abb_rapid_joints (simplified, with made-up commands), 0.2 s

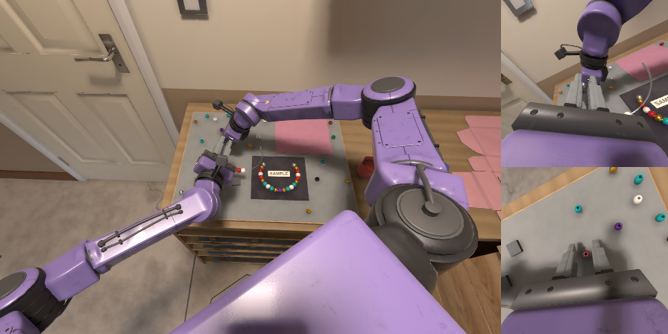R joints 78 54 75 89 74 41 -14, 596 -232 849, 38 32 -87, 65 -76 0, 30. L joints 58 12 84 97 -43 53 46, 495 -193 972, 72 -68 -14, -63 -56 -54, 13. Torso joints 803. Base. Head -32 58. Camera 108 -37 1505, 44 -28 -85, -54 -84 0
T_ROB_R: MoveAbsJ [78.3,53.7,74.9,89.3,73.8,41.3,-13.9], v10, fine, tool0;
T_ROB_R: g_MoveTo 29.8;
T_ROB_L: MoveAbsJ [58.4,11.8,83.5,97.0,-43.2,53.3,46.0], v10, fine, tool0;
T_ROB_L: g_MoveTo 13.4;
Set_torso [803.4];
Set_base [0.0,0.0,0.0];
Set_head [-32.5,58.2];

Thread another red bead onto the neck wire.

T_ROB_R: MoveAbsJ [77.0,52.9,74.7,88.1,74.0,39.8,-13.8], v30, fine, tool0;
T_ROB_L: g_MoveTo 0.2;
